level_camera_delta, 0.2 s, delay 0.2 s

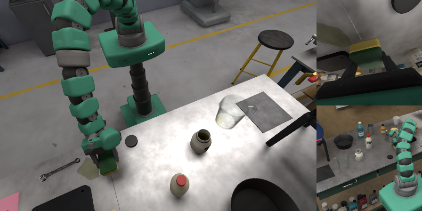R -224 639 181, 18 85 -50, 94 0 34, 65. Camera 724, -3 82 58, 100 3 0

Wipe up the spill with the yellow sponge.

R412500489500493501486
